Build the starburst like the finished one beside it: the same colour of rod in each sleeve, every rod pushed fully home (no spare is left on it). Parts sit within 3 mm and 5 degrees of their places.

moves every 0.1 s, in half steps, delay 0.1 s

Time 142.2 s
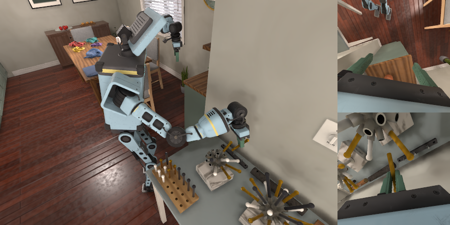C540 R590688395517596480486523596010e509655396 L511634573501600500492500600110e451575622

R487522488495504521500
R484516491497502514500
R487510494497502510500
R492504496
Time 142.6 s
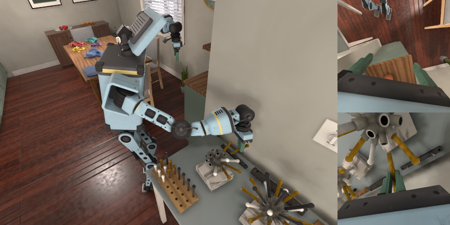C540 R588692392503597476486524596010e511653399 L511634573501600500492500600110e451575622

hold
hold
hold
hold
R491502493
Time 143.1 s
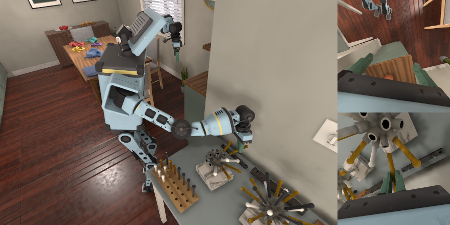C540 R587693392501597476486524596010e511653399 L511634573501600500492500600110e451575622

R482506485501500502500
R482506485
R486504492
R489504498
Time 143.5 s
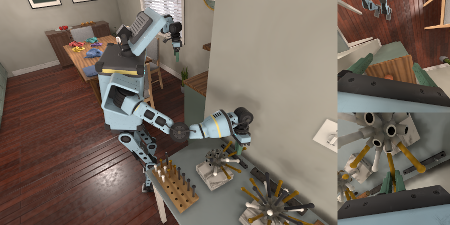C540 R583694389500597476486524596010e508655395 L511634573501600500492500600110e451575622

R489504498
R486506497
R482508496
hold
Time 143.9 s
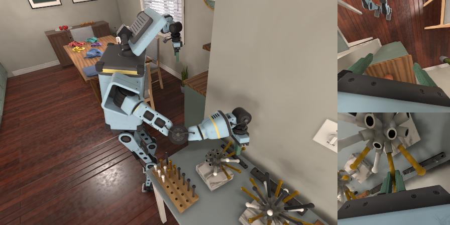C540 R583694390502597476485524596010e507656394 L512635573501600500492500600110e451575622

R483508495500504506500
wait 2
R490506495
R499502498
R509498501
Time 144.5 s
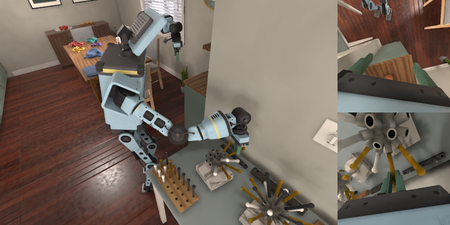C540 R583694390502597476485524596010e507656394 L512635573501600500492500600110e451575622

R516494503
R518492504
R512496504
hold
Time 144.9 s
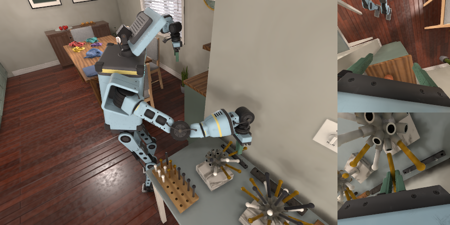C540 R585693390500597476486524596010e510653397 L511634573501600500492500600110e451575622

hold
hold
hold
hold
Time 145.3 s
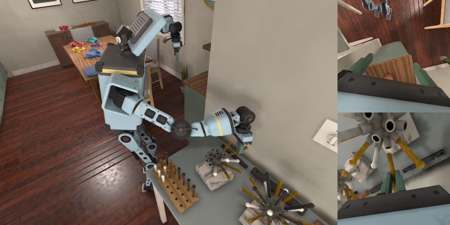C540 R586693390500597476486524596010e511653398 L511634573501600500492500600110e451575622

R494502500
R487502499
R484504497
R488504496502500499500
R492504496
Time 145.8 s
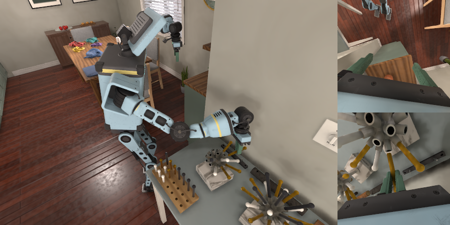C540 R584693390500597476486524596010e509654396 L511634573501600500492500600110e451575622

R494502496
R496504500
hold
R498504501
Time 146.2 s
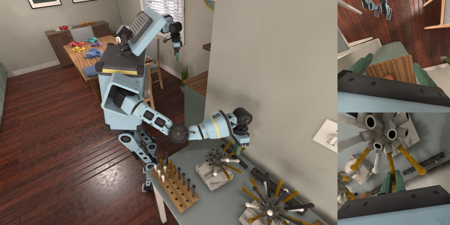C540 R583694390500597477486523596010e508656395 L511634573501600500492500600110e451575622

R497502503
R496500501
R497498499
R499498496
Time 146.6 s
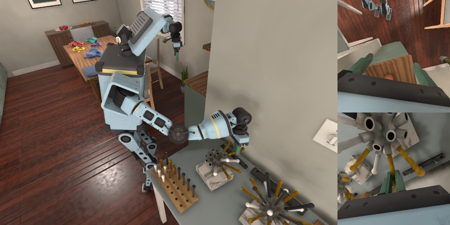C540 R582694390500597476486524596010e508656394 L511634573501600500492500600110e451575622

R499498496
R500500496
R500502496
R499504498
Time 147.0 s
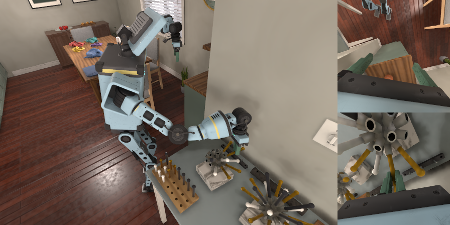C540 R582694390500597477486523596010e507656394 L511634573501600500492500600110e451575622

hold
R498504501
R498502501
hold
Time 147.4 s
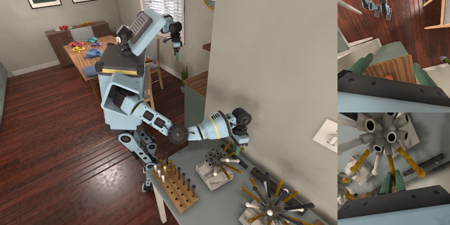C540 R582694390500597476486523596010e507656394 L511634573501600500492500600110e451575622

R499500496
R497500497
R495502498
hold
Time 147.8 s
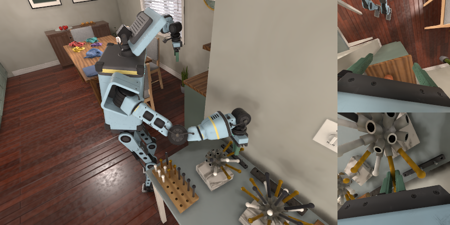C540 R581694389500597477486523596010e507657393 L511635573501600500492500600110e451575622

hold
hold
R492504496
R483506495
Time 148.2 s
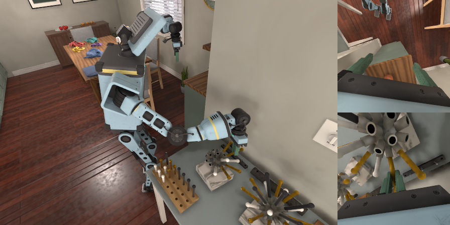C540 R580695389500597476486523596010e506658393 L511634573501600500492500600110e451575622

R481508494
R483506495
R488504496
R490504495
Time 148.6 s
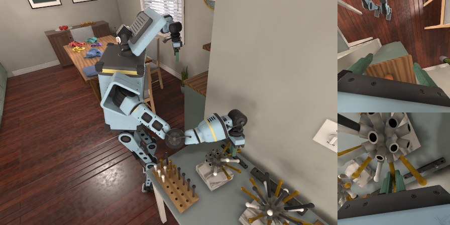C540 R577695389501597477486523596010e503660390 L511635573501600500492500600110e451575622

R490506495499502503500
hold
hold
R490506497500500504513
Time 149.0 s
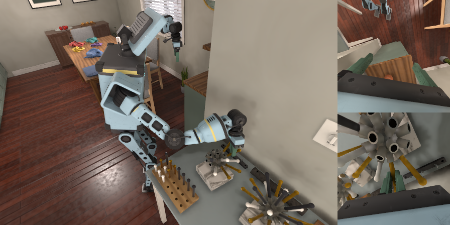C540 R577695389502597476486524596010e503660390 L511635573501600500492500600110e451575622

hold
hold
hold
R501488504
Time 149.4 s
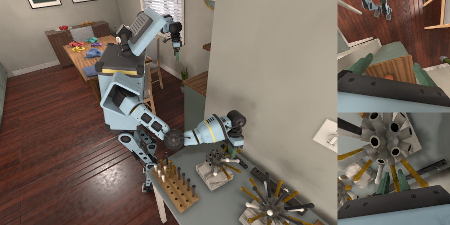C540 R576696388500597476486524596023e502660389 L511634573501600500492500600110e451575622

R501470508
R500456513501498497500
R499452515500492496500
R495460517502484493500e494488483
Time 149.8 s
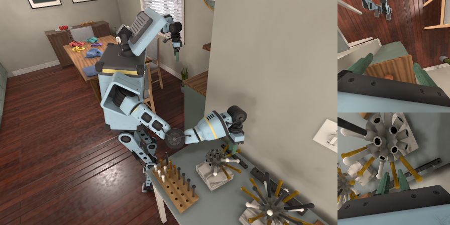C540 R576689390502597476485523596023e503659390 L511634573501600500492500600110e451575622

R491474521503474490500e480492469
R484486525505468490503e470494458
R478494532505466490500e465490451
R474496535502466489500e464486449
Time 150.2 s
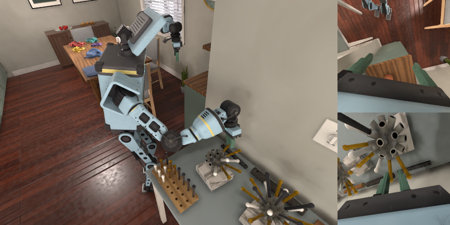C540 R573684395513597480467523592026e499657383 L511635573501600500492500600110e451575622

R470500539503466490500e463492458
R465502543504464492500
R463502544504464492500
R458506547504464494500
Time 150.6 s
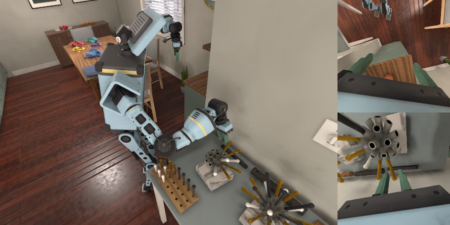C540 R566684404525596487446525580026e492655374 L511634573501600500492500600110e450575622

R456504548503464497500
R455506551504464499500
R449508553504462500500
R450508550504466505500
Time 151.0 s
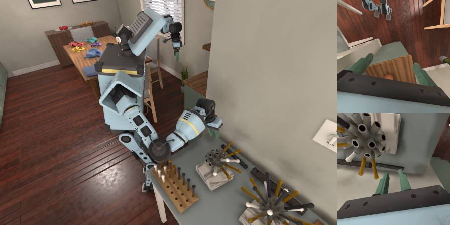C540 R556685415529596497426525563026e486657370 L511634573501600500492500600110e451575622

R453508547505470509500
R460510542505476509500
R469508533503484508500
R480506520502492506500
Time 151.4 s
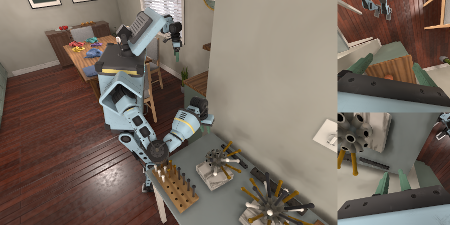C540 R547687425524597505414519547026e483658369 L511634573501600500492500600110e451575622

hold
hold
hold
hold
R500500500 B500500499
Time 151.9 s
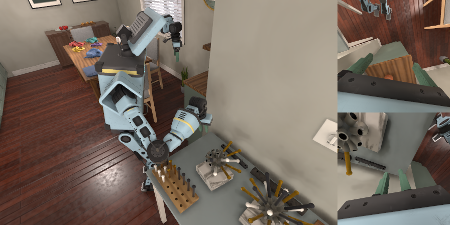C540 R545687427522597507412517545026e484659370 L511634573501600500492500600110e451575622

B499498492
B497495479
B494491463
B491488450
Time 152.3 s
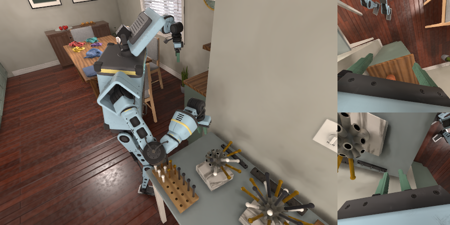C540 R541687421522597506414517549026e480659367 L514635568501600499496501600110e454575620

B490485440
B489484434
B488484429
B488484429
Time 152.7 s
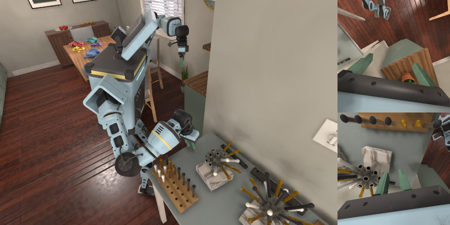C540 R518687391523597501427517566026e444659352 L523635541501600500517500598110e476575604

B489484433
B490486441
B492488450
B494491463
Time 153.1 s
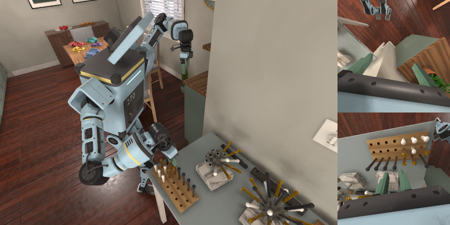C540 R496687372523597497439517577026e419659346 L525634519501600500534500594110e489575591

B497495478
hold
hold
hold
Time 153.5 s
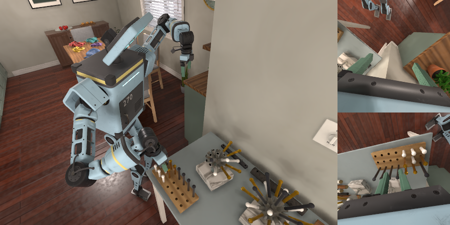C540 R488687367523597496443517581026e407659345 L525634512501600499539500592110e495575583

hold
hold
hold
hold
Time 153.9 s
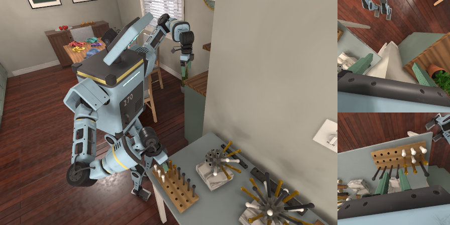C540 R488687367523597496443517581026e407659345 L525634512501600499539500592110e495575584

R495494517506498498500
R487494535511496494500
R480510550517496494500
R477530564519496495500
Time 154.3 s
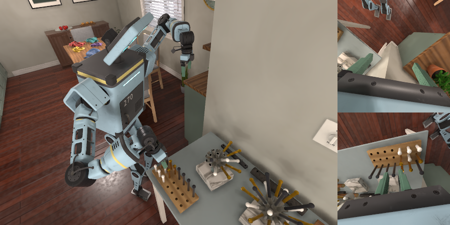C540 R486687372525597501442514580026e406659345 L526634512501600499539500592110e495575584

R474550574519498499500
R471560577515500505500
R474560569510500509500
R481550554505502509500
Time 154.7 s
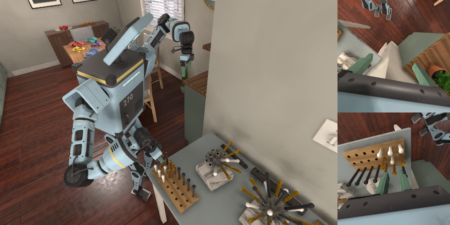C540 R480699389523596514441502581026e401666348 L526635512501600499539500592110e495575584

R490536531
R497524514501500502500
R498514505
hold
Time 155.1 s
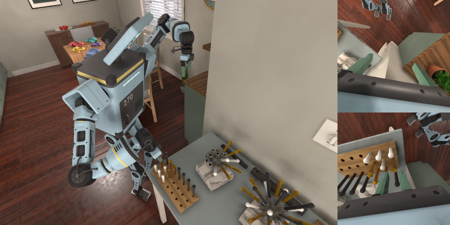C540 R478705394521597515442500581026e401669350 L526634512501600499539500592110e495575584

hold
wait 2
R506514504
R509530507501502502500
R510538509
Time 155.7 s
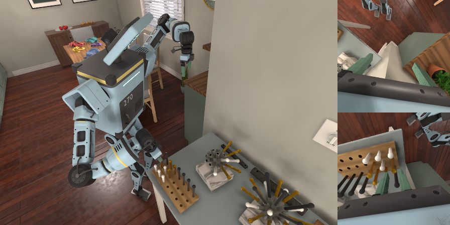C540 R479706394521597515442500581026e401670351 L526634512501600499539500592110e495575584

R508536505
R506526504
R503518503
hold
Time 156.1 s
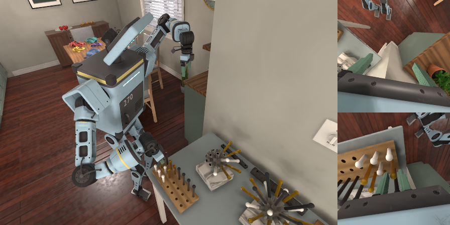C540 R481714396520597515442499582026e402673353 L526634512501600499539500592110e495575584

hold
R500498500500500500473
R500500500
hold
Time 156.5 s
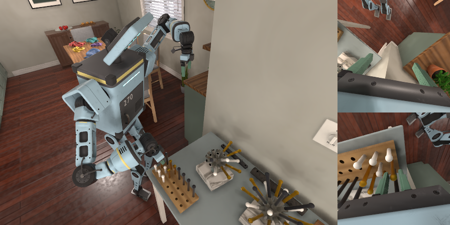C540 R481715396520597515442499582026e402674354 L526634512501600499539500592110e495575584

hold
hold
hold
R500482500
R500464500
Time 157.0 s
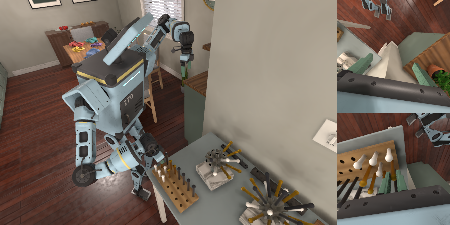C540 R481715396520597515442499582016e402674354 L526635512501600499539500592110e495575584

R502454499
R499450498
R498436494502500495500
R498424488504500488500
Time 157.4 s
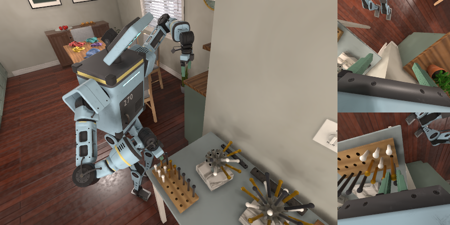C540 R481704395521597515442500582016e404671352 L526634512501600499539500592110e495575584

R503422480508502480500
R513424472511502472500
R523438470512502470500
R530456472514504467500
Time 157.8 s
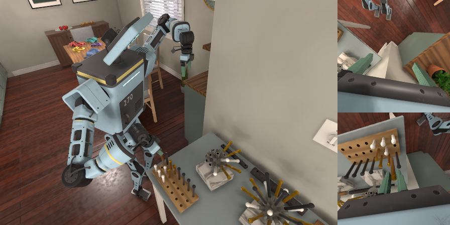C540 R482687391537591521444504582016e399664347 L526634512501600499539500592110e495575584

R536472472513506465500
R539480473510504464500
R542488474510504464500
R544494475510506464500
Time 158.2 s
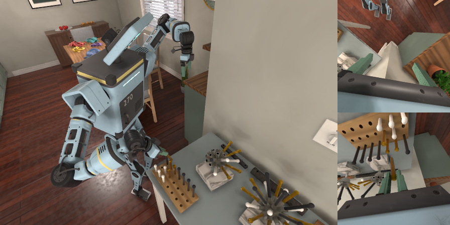C540 R491681385559576527448511585016e389661346 L526634512501600499539500592110e495575584

R543500478509506467500
R544502480508504465500
R544506480508504465500
R542510480510506464500
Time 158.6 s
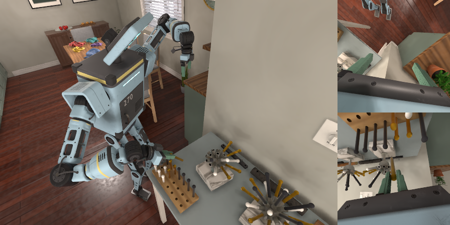C540 R501682380579553530455518587016e384668351 L526634512501600499539500592110e495575584

R542512482510506464500
R541514485508504465500e504546535
R540514487507504468500
R538514488508504469500
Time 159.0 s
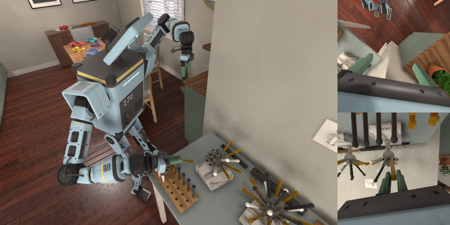C540 R510684377590531531462522590016e384675356 L526634512501600499539500592110e495575584

R535514491507504472500
R528510494504504477500
R519508499503502486500
R511504500501502491500
